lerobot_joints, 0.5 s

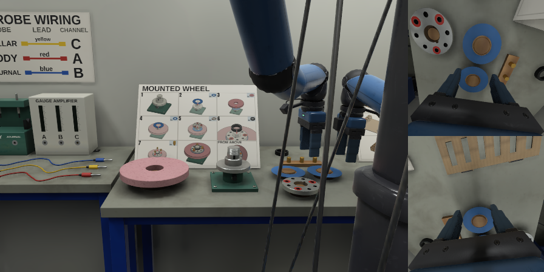R joints 11 0 99 2 -100 -90, 432 -276 72, 0 3 -100, -98 18 0, 65. L joints -45 29 62 1 -91 -53, 452 -162 90, -1 -2 -100, 99 -13 -1, 66. Torso joints 828. Base. Camera -420 346 379, 95 -19 -25, -20 -98 1
{"right_j1.pos": 10.8, "right_j2.pos": 0.3, "right_j3.pos": 99.2, "right_j4.pos": 1.9, "right_j5.pos": -99.7, "right_j6.pos": -89.9, "right_grip.pos": 69, "left_j1.pos": -44.9, "left_j2.pos": 29.2, "left_j3.pos": 62.1, "left_j4.pos": 1.2, "left_j5.pos": -90.7, "left_j6.pos": -52.6, "left_grip.pos": 70, "t1.pos": 828.0, "forward.pos": 0.0, "left.pos": 0.0, "turn_left.pos": 0.0}

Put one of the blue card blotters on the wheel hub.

{"right_j1.pos": 10.9, "right_j2.pos": 0.3, "right_j3.pos": 99.1, "right_j4.pos": 2.0, "right_j5.pos": -99.7, "right_j6.pos": -90.0, "right_grip.pos": 69, "left_j1.pos": -45.0, "left_j2.pos": 29.8, "left_j3.pos": 57.9, "left_j4.pos": 1.3, "left_j5.pos": -87.1, "left_j6.pos": -55.4, "left_grip.pos": 70, "t1.pos": 828.0, "forward.pos": 0.1, "left.pos": -0.2, "turn_left.pos": 0.0}
